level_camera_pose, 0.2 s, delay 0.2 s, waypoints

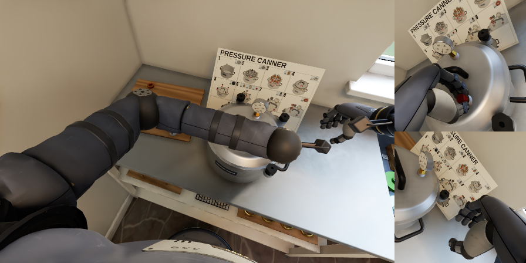R 381 452 294, 0 100 0, -7 0 100, 34, tips 16 22 124, 21 71 125, 4 72 125, -13 72 121, -28 74 109. L 194 529 291, 1 100 1, -7 1 -100, 10, tips 15 -32 123, 25 -56 125, 5 -58 124, -10 -43 56, -22 -42 51. Base. Head 12 57. Camera 730, 0 84 55, 100 0 0
R595613324500600500493500600034t500500500i500500500m500500500r500500500l500500500 L549632323501600501493501400010t500500500i500500500m500500500r500500500l500500500 B500500500 E500500

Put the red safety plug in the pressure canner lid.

Ri500501500 L548634323499600500493500400000t502483494i498507497m500508497l501501500
